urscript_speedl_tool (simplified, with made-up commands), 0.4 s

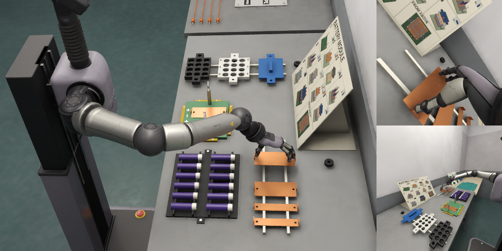R 160 1200 1160, 1 100 0, 100 -1 -4, 81, tips 23 -10 103, 18 88 104, 4 104 102, -10 89 102. Base. Camera 1263, -6 67 74, 100 9 0

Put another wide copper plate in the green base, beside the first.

speedl(in_tool([0.147, -0.144, -0.100, 0.00, 0.00, 0.00]), a=5)
rq_move(0)
set_thumb([0.000, 0.000, 0.000])
set_index([0.000, 0.000, 0.000])
set_middle([0.000, 0.000, 0.000])
set_ring([0.000, 0.000, 0.000])
set_base([0.000, 0.000, 0.000])
